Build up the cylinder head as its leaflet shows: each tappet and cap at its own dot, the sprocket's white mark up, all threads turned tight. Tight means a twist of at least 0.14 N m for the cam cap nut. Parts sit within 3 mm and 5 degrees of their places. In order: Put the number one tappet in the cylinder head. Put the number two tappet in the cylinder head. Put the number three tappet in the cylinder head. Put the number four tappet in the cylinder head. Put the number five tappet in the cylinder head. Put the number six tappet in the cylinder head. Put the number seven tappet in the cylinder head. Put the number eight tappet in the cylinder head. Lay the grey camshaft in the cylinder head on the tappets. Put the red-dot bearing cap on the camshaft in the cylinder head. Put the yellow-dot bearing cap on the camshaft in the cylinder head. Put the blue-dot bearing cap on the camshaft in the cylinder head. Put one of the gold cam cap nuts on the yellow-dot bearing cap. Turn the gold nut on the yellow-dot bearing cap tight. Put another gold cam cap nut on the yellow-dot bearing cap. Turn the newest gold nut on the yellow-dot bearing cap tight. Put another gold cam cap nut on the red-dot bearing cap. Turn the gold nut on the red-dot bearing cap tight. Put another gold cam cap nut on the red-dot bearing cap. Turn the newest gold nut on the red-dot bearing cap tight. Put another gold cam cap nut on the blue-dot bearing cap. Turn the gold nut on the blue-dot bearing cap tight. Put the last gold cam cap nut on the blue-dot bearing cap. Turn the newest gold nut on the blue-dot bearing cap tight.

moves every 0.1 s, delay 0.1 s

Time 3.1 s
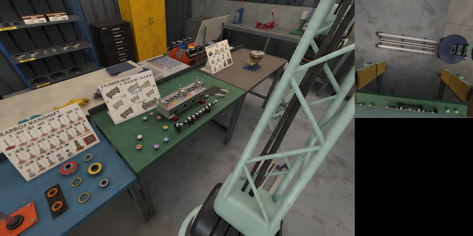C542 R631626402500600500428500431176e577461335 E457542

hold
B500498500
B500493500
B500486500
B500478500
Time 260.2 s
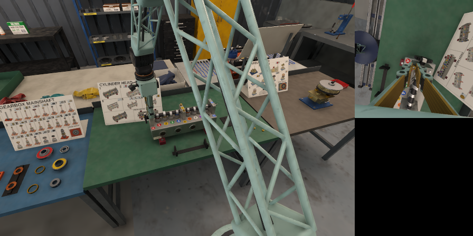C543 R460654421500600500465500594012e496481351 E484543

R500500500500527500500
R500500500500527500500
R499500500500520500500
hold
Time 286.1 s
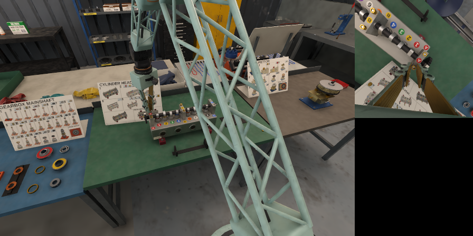C543 R456653435500600500439500421019e495488358 E484543

R500500500500459500500
R500500500500459500500
R500500500500459500500
R500500500500459500500
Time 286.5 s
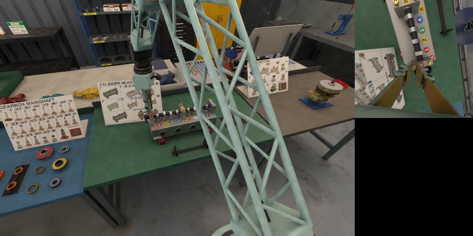C543 R456653435500600500497500400019e495488358 E484543

R500500500501459500500
R500500500501459500500
R500500500500459500500
R500500500500459500500
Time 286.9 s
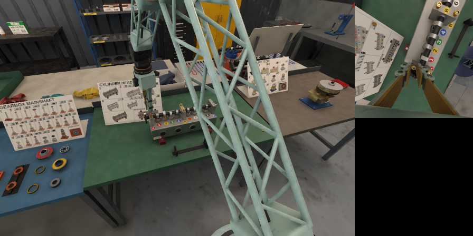C543 R456653435500600500556500417019e495488358 E484543

R500500500500459500500
R500500500500459500500
R500500500500459500500
R500500500500465500481
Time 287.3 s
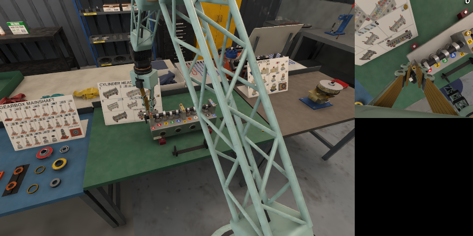C543 R456653435500600500596500472019e495488358 E484543

R500499500500480500500
R500500500500494500500
hold
hold
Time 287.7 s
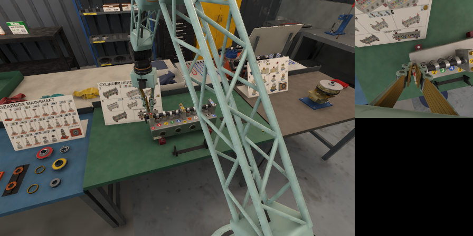C543 R456653435500600500600500490012e495488358 E484543

hold
R500501500500505500500
R500501500500521500500
R499501500500535500500
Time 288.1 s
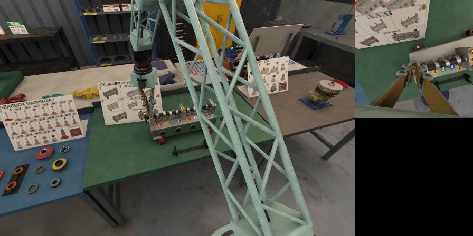C543 R456653435500600500599500484012e495488358 E484543

R499501500500541500500
R499501500500541500500
R500501500500541500500
R500501500500541500500
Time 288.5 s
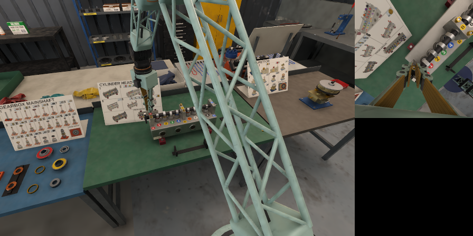C543 R456653435500600500572500430012e495488358 E484543

R499501500500542500500
R499501500500542500500
R499501500500541500500
R499501500500541500500
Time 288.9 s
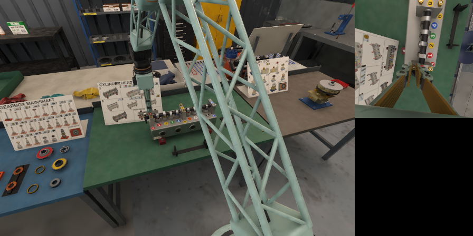C543 R456653435500600500509500400012e495488358 E484543

R499501500500541500500
R499501500500541500500
R499501500500541500500
R499501500500541500500
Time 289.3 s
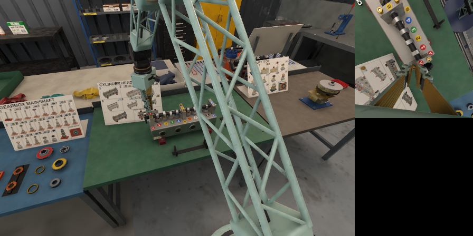C543 R456653435500600500450500413012e495488358 E484543

R499501500500542500500
R499501500500542500500
R499501500500541501500
R500501500500541500500
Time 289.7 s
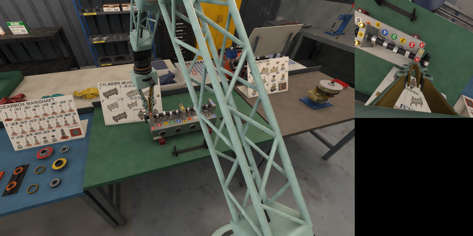C543 R456653435500600500412500452012e495488358 E484543

R500501500500541500500
R499501500500541500500
R499501500501541500500
R499501500500541500500
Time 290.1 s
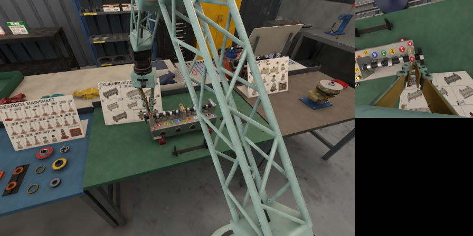C543 R456653435500600500402500520012e495488358 E484543

R500501500500541500500
R500501500500541501500
R500501500500541500500
R500501500500541500500
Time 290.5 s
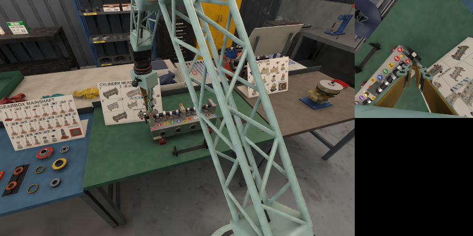C543 R456653435500600500432500574012e494488358 E484543

R500501500500541500500
R500501500500541500500
R500501500500541500500
R500501500501541500500
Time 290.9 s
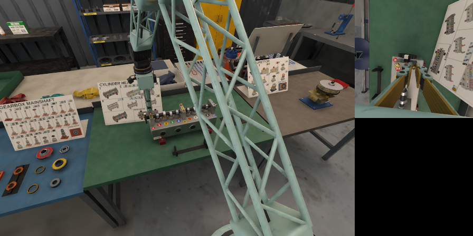C543 R456653435500600500488500599012e495488358 E484543

R500501500500541500500
R500501500500541500500
R500501500500541500500
R500501500500530500500
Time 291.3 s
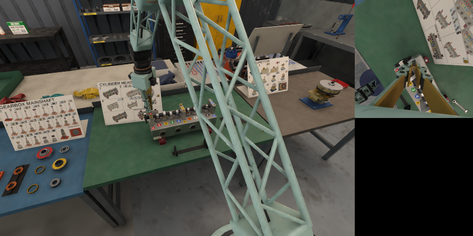C543 R456653435500600500548500588012e495488358 E484543

R500500500500514500500
hold
hold
R500500500500499500510
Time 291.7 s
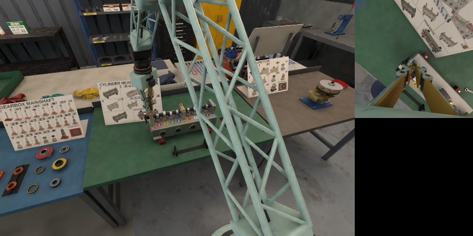C543 R456653435500600500559500581012e495488358 E484543

R500500500500499500507
hold
hold
R500500500500496500500
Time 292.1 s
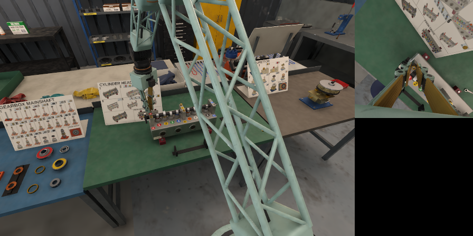C543 R456653435500600500558500581019e495488358 E484543

R500500500500481500500
R500500500500467500500
R500500500500460500500
R500500500500458500500
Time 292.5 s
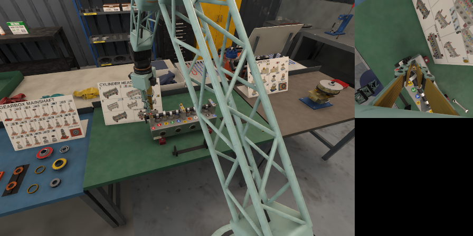C543 R456653435500600500528500596019e495488358 E484543

R500500500500458500500
R500500500500459500500
R500500500500459500500
R500500500500459500500
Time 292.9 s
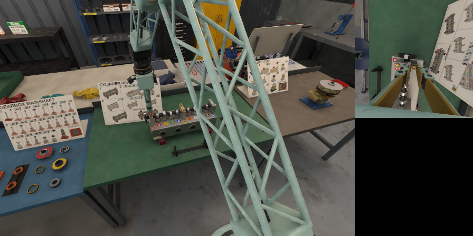C543 R456653435500600500466500594019e495488358 E484543

R500500500500459500500
R500500500500459500500
R500500500500459500500
R500500500500459500500
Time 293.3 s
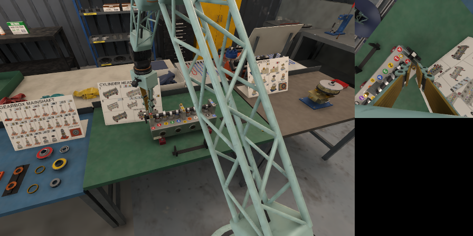C543 R456653435500600500417500556019e495488358 E484543

R500500500500459500500
R500500500500459500500
R500500500500459500500
R500500500500459500500
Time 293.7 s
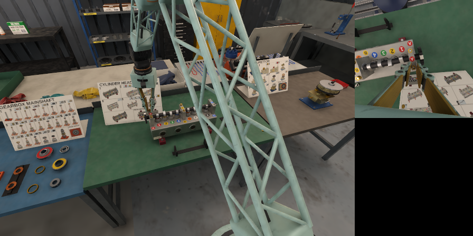C543 R456653435500600500400500498019e495488358 E484543

R500500500500459500500
R500500500500459500500
R500500500500459500500
R500500500500459500500
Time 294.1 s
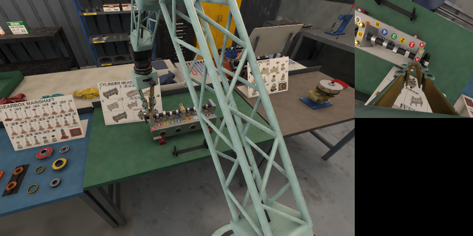C543 R456653435500600500420500440019e495488358 E484543

R500500500500459500500
R500500500500459499500
R500500500500459499500
R499501500500459500500
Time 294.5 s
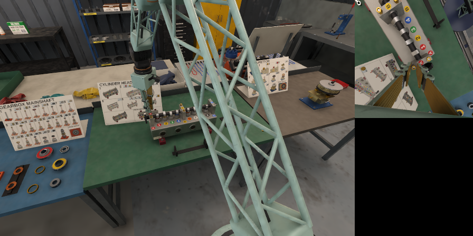C543 R456653435500600500470500405019e495488358 E484543

R500500500500459500500
R500500500500458500500
R500500500500459500500
R500500500500459500500
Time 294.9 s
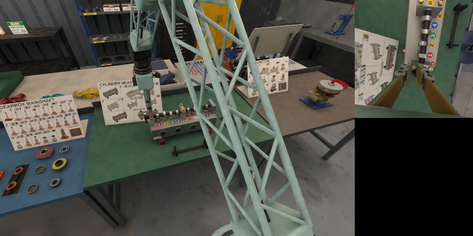C543 R456653435500600500532500405019e495488358 E484543

R500500500500459500500
R500500500500459500500
R500500500500459500500
R500500500500459500500
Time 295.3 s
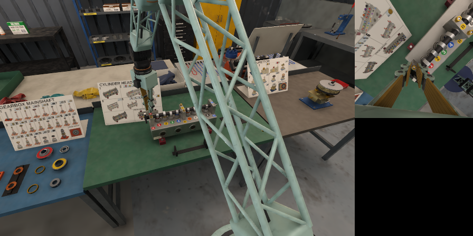C543 R456653435500600500581500442019e495488358 E484543

R500500500500459500500
R500500500500468500481
R500500500500485500500
hold
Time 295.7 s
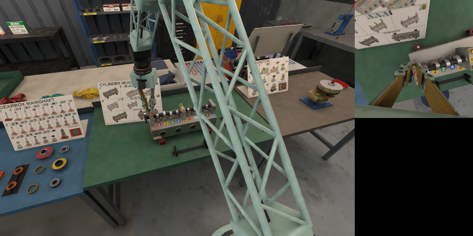C543 R456653435500600500599500490019e495488358 E484543

hold
hold
hold
R500500500500509500500
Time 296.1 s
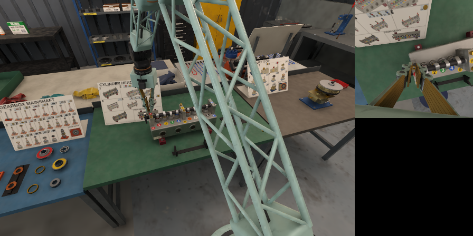C543 R456653435500600500600500490012e495488358 E484543

R500500500500526500500
R500500500500538500500
R500500500500541500500
R499500500500541500500
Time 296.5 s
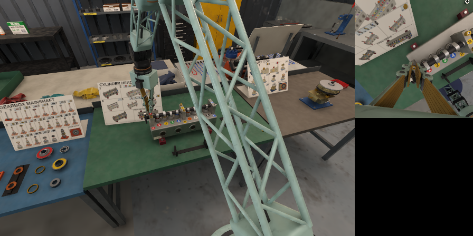C543 R456653435500600500583500444012e495488358 E484543

R499500500500541500500
R500500500500541500500
R500500500500541500500
R500500500500541500500
